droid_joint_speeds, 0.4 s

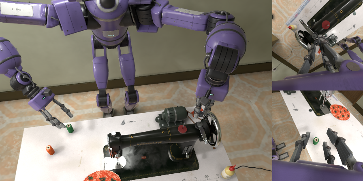R joints 61 116 -60 127 -28 14 -72, 506 -260 865, 44 58 -68, 79 -61 -1, 54. L joints 120 76 -64 77 -83 107 5, 665 295 1067, 0 0 -100, -45 -89 0, 16. Torso joints 341. Camera 1073 -15 1742, -61 10 -78, 15 99 0

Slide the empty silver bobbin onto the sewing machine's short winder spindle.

[0.00, 0.00, 0.00, 0.00, -0.01, 0.00, 0.01, 0.58, -0.01, -0.04, -0.01, -0.07, -0.03, -0.02, -0.04, 0.94, 0.000]
